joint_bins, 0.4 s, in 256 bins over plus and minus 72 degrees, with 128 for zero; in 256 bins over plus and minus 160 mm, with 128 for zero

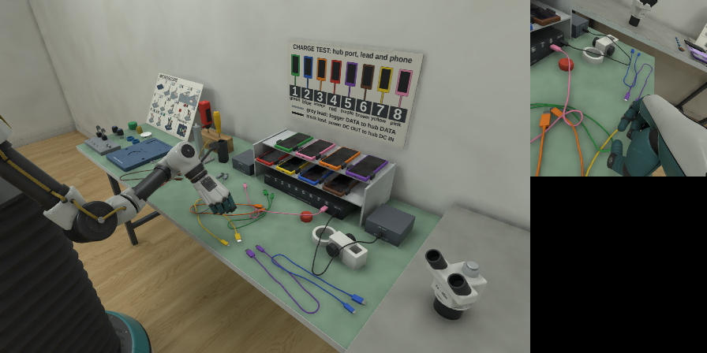R joints 11 26 86 -14 -96 114, 409 -519 820, 25 -11 -96, -42 -91 -1, 5, tips 17 32 107, 18 62 108, 7 43 74, -10 40 66, -22 39 59. Torso joints 359. Base. Camera -292 -961 1442, 78 34 -52, 38 -93 -4

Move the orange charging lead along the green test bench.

128 128 128 128 128 128 15 128 128 128 128 128 128 128 128 128 128 128 128 128 128 128 128 116 139 126
